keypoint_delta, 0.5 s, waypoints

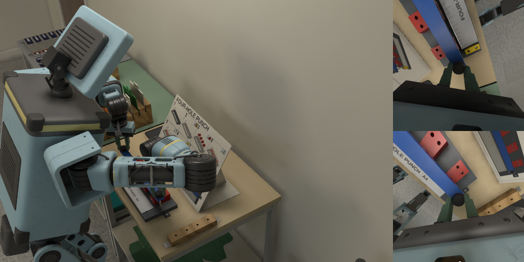R -189 1173 1194, 0 100 -1, 100 0 7, 27. L -357 1174 1473, -1 100 0, -99 -1 14, 26. Base. Camera 1280, -2 60 80, 100 4 0

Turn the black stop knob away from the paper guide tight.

R500500499537500522463500481 L501499500540501513461500488 B499500500
